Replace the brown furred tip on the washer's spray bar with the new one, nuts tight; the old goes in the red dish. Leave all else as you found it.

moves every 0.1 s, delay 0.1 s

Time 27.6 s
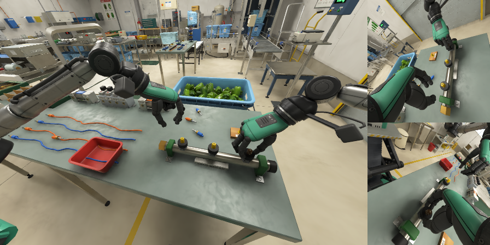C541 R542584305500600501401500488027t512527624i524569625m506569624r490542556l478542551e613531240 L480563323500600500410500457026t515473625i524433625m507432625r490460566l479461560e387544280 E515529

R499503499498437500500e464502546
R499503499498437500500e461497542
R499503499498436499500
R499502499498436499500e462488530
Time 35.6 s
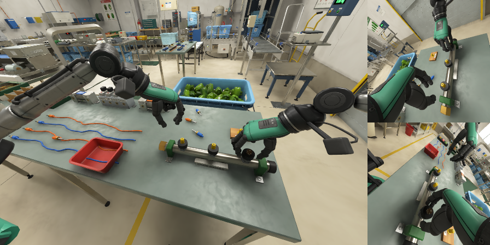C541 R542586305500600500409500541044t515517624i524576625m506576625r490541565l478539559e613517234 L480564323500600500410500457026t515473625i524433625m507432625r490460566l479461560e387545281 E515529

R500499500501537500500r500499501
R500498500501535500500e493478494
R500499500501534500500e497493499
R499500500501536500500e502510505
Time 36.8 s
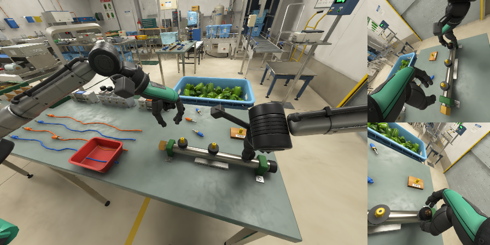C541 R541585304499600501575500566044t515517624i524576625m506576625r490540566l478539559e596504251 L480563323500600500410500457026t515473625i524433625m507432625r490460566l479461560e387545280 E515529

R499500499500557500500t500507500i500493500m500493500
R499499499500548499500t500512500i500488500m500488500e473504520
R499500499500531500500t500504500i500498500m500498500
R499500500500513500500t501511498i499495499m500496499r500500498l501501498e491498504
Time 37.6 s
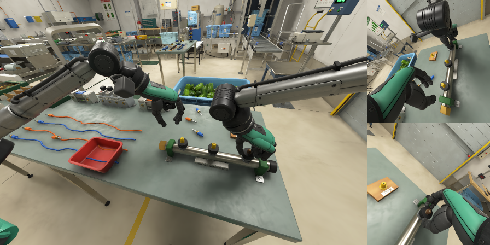C541 R541585304500600500600500492029t515525624i524570625m506569625r490540563l479540557e580505264 L480563323500600500410500457026t515473625i524433625m507432625r490460566l479461560e387545280 E515529

R501499500499462500500l500500498
R501499500499449500500r500500497l500500498e524491479
R501500499499445500500
R501500500499444500500t501521494r500501497l500501498e535496467
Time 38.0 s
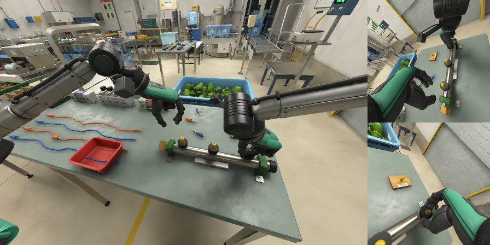C541 R541585304500600500589500545029t516525624i524569625m506568625r490540560l479540554e586503259 L480563323500600500410500457026t515473625i524433625m507432625r490460566l479461560e387545281 E515529

R501500500499445500500
R501500500499445500500e540508458
R501501499499444500500t499521494r499501498l500501498
R501502499499447500500e537527459
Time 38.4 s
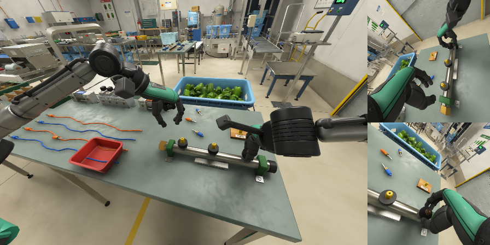C541 R541585304500600499530501595029t517525624i524569625m506568625r490541558l478541552e602504244 L480564323500600500410500457026t515473625i524433625m507432625r490460566l479461560e387545280 E515529

R501502499499451500500
R502503499498454500500r500502499
R501503499498457500500
R501503499498460501500
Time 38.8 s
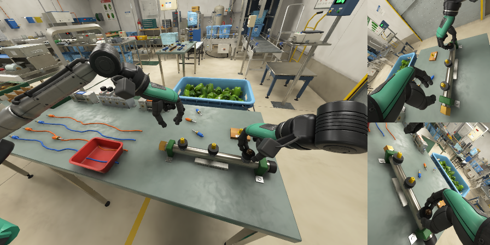C541 R541584304501600500461500592028t516525624i524569625m506568625r490542556l478542551e613513230 L480564323500600500410500457026t515473625i524433625m507432625r490460566l479461560e387545280 E515529

R501503499498461501500e507523499
R500503499498460501500e506534506 Le501501501
R500503499498459501500e502537514
R500503498497454501500
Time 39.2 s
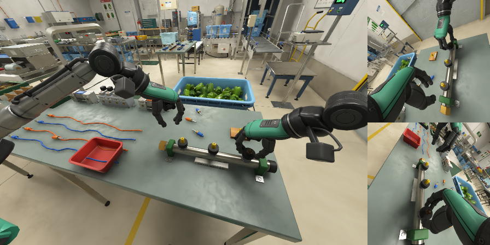C541 R541584305501600501417500556028t516525624i524569625m506569625r490543556l478542551e616521229 L480563323500600500410500457026t515473625i524433625m507432625r490460566l479461560e387545280 E515529

R500503498497448501500
R500503499497444501500
R499502499497443500500
R499502499497444500500e471505544
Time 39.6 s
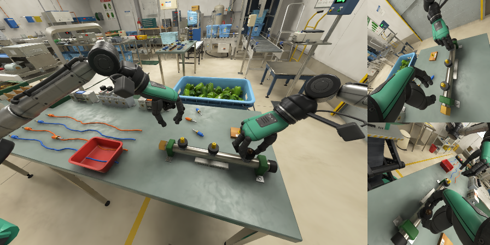C541 R542584305500600502401501486028t515525624i524569625m506569625r490543556l478542551e612529240 L480563323500600500410500457026t515473625i524433625m507432625r490460566l479461560e387545280 E515529

R499502499497444500500
R499501499498443500500e464496540
R499501499498443499500
R498500499498444499500e465493529
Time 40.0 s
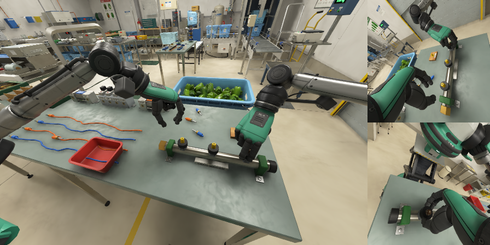C541 R542584305499600502442501419028t515525624i524569625m506569624r490543556l478542551e600530257 L480563323500600500410500457026t515473625i524433625m507432625r490460566l479461560e387545280 E515529

R498500499498444499500e465484525
R499498500498444499500e466469518
R499495499498445498500e470467512
R499495499498460498500e480480507
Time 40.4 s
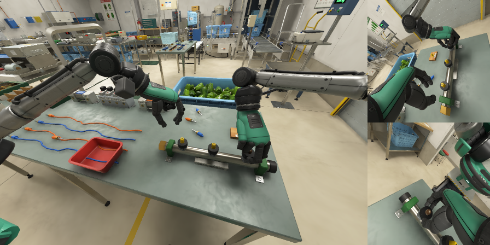C541 R541584305499600501518502402028t515525624i524569625m506569625r490543556l478542551e587523266 L480564323500600500410500457026t515473625i524433625m507432625r490460566l479461560e387545280 E515529

R499497499498482499500e491493503
R500499499499496500500
hold
hold
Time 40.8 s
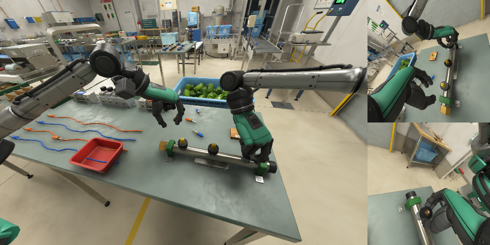C541 R541584305500600500543500410028t515525624i524569625m506569625r490543556l478542551e582518268 L480564323500600500410500457026t515473625i524433625m507432625r490460566l479461560e387545280 E515529

hold
R499490500
R500480500
R501470499500503500500e498478495
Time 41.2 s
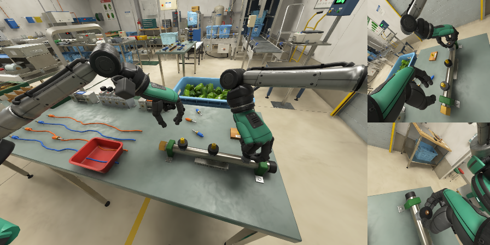C541 R541581305500600500543500410028t515525624i524569625m506569625r490543556l478542551e582518268 L480564323500600500410500457026t515473625i524433625m507432625r490460566l479461560e387545280 E515529

R501469495500508500500e499476492
R504479486501524500500e513484486
R509494477501540500500e530496479 L502499499
R513503471500550500500e542503470 L513500496
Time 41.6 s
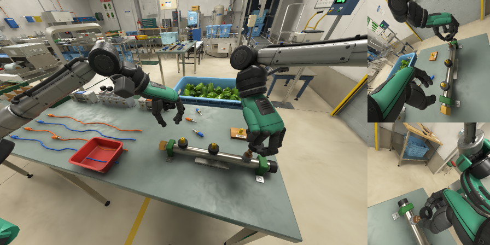C541 R542571301500600501520501402028t515525624i524569625m506569625r490543556l478542551e584510264 L480563323500600500410500457026t515473625i524433625m507432625r490460566l479461560e387545280 E515529

R513506470500553501500 L525500492
R512507470501553501500 L539501487
R512506470501553501500m500492498e545506445 L549500484
R511506469500553501500e541508438 L554500483500499500500e544502531
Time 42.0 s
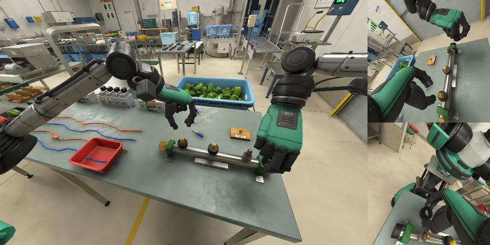C541 R547573289501600501449501414028t515525624i524569625m506569625r490543556l478542551e602512249 L493564319500600500410500457026t515473625i524433625m507432625r490460566l479461560e393547286 E515529

R511509470500553501500 L556500482
R510520472500550501500 L556500482
R509531474500544501500 L556500482
R507539480500534501500e515537449 L556500482
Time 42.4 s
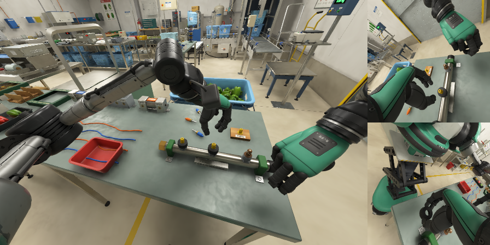C541 R552579277500600500404500471028t514525624i524569625m506569625r490543556l478542551e617519223 L516564312499600499410499456026t515473625i524433625m507432625r490460566l479461560e413547299 E515529

R504542486500525500500 L555501483e553495512
R503537490500517500500e503523476 L548506485e545496507
R502526493501511500500e500517483 L539509488
R501515496 L523517492
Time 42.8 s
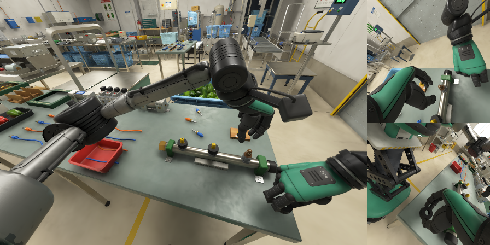C541 R554596272500600500400500506028t514525624i524569625m506569625r490543556l478542551e621533204 L539567305499600499410499456026t515473625i524433625m507432625r490460566l479461560e438546305 E515529

L509519497
R500499500500500500500 L500514500
hold
hold
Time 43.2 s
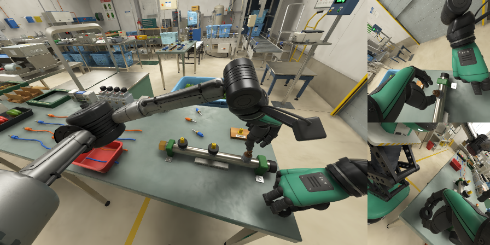C541 R554597271500600500400500508028t514525624i524569625m506569625r490543556l478542551e622533203 L542572304499600500410499456026t515473625i524433625m507432625r490460566l479461560e440549304 E515529

R500500500
L500501501
L499508503
L498515504
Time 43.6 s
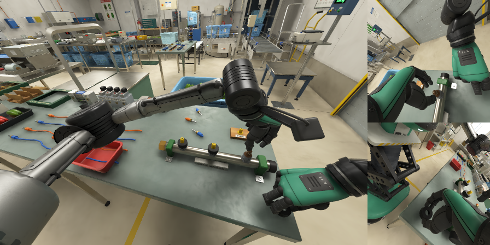C541 R554597271500600500400500508028t514525624i524569625m506569625r490543556l478542551e621533203 L542572304500600500410500456026t515473625i524433625m507432625r490460566l479461560e439549304 E515529

L498519503
L498519501t500495500i500503500m500502500
L499517501t500493500i500505500m500505500
L500514500i500505500
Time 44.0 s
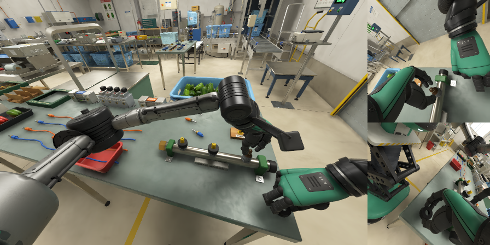C541 R554597271500600500400500508028t514525624i524569625m506569625r490543556l478542551e622533203 L541581305500600500410499456020t515470625i524435625m507434625r490460566l479461560e437553303 E515529

L500508500t500494500i500505500m500505500
Lt500495500i500505500m500505500
Lt500495500i500505500m500505500
L500500499t500494500i500505500m500505500
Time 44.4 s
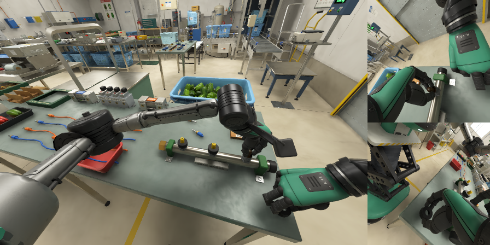C541 R554597271500600500400500508028t514525624i524569625m506569625r490543556l478542551e622533203 L541583306500600500410500456010t515465625i524440626m507439625r490460566l479461560e437554303 E515529

Lt500498500i500502500m499501500
Lt501493497i499503498m499503498r500500499l500500499
Rt503520494m500491497 Lt502488495i499505498m499506497r500500497l500500497
Lt502484494i499507497m500508496l501500497
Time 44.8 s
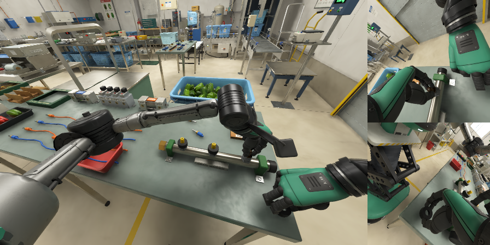C541 R554597271500600500400500508028t514525624i524569625m506569625r490543556l478542551e622533203 L541583305500600500410500456007t515463625i524442625m506440625r490460566l479461559e437554303 E515529

Lt502486495r500500497
L499498500r500500497l501499498
L499492500l501500498
L499484500r500500497l500500498
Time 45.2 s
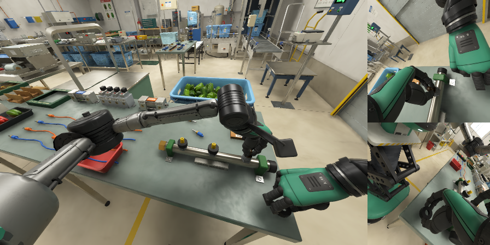C541 R554597271500600500400500508028t515525624i524569625m506569625r490543556l478542551e621533203 L541583306500600500410500456005t515461624i524443625m507440625r490460562l479460556e437554303 E515529

L500480499t501490496i498505498r500500497l500500498
L500480500t500492497m499506497l500500498
L500487500r500499497l500499498
Li499504499l500499498
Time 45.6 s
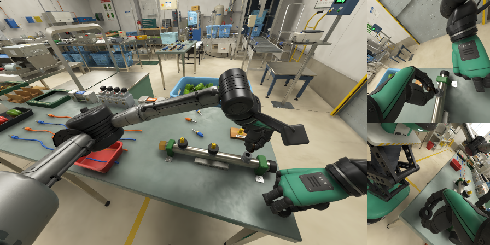C541 R554597271500600500400500508028t515525624i524569625m506569625r490543556l478542551e622533203 L541575306500600500410500456006t515462624i524443625m506440625r490460559l479460554e438551304 E515529

Lm500505498
hold
L499498500r499499499l500499499
L495490500
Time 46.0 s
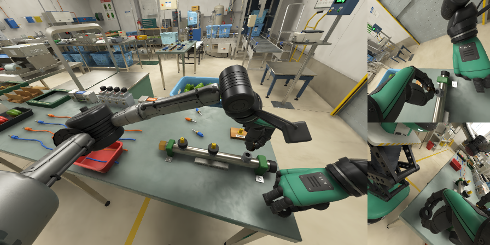C541 R554597271500600500400500508028t515525624i524569625m506569625r490543556l478542551e622533203 L541575306500600500410500456006t515462624i524443625m506440625r490459557l478459552e438551304 E515529

L487483501500498500500
L469486503500494500500r500498499e473493499
L452494506500491500500e455496495
L442498507500490500500e445499489
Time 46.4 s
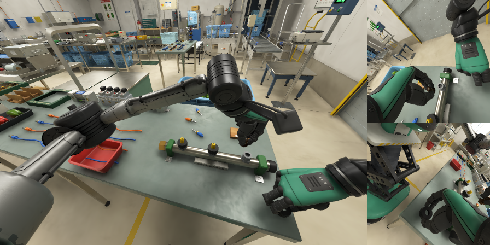C541 R554597271499600500400499508028t515525624i524569625m506569625r490543556l478542551e621533203 L532570306500600500413500452006t515462624i524443625m506440625r490458556l478458551e433549304 E515529

L439500507500489500500t501489497i499506498m500506498
L438500506500489500500t501487496m500507497
L437501506500489501500
L437501507499489501500i499506498m500508497
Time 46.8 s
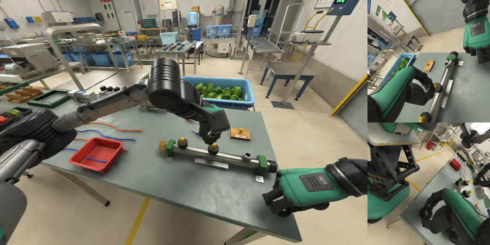C541 R554597271499600500400499508028t515525624i524569625m506569625r490543556l478542551e622533203 L507570309501600500421501439005t515462624i524443625m506440625r490457556l478458551e409549297 E515529

Rt501520494m501491497 L438501507499488501500
L438501507499488501500
L438500506500489501500
L438500506500489501500
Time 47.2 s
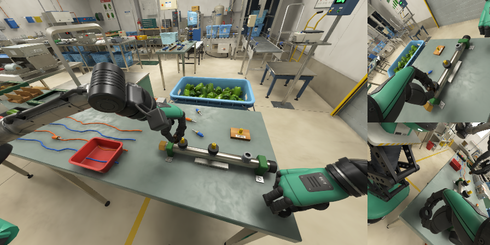C541 R554597271499600500400499508028t515525624i524569625m507569625r490543556l478542551e622533203 L481570312501600500433500426005t515462624i524443625m507440625r490457556l478458551e386545280 E515529

L439500506499489501500
L439501507499489501500
L439500508500489500500e483470433
L438500508500488500500
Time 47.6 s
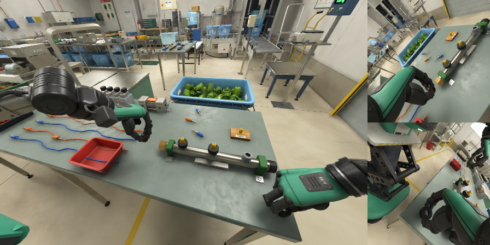C541 R554597271499600500400499508028t515525624i524569625m507569625r490543556l478542551e622533203 L455570314500600500445500416005t515462624i524443625m507440625r490457556l478458551e371531252 E515529

L438499507500488500500
L439501507499489501500
L439500508499489501500
L439501507499489501500e504494467
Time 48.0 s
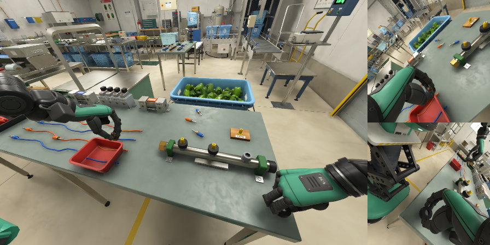C541 R554597272500600500400500508028t515525624i524569625m507569625r490543556l478542551e622533204 L429570317500600500460500408005t515462624i524443625m507440625r490457556l478458551e369523228 E515529

L441503507500489500500e504498473
L451514506500491500500
L464525504500493501500
L481528502
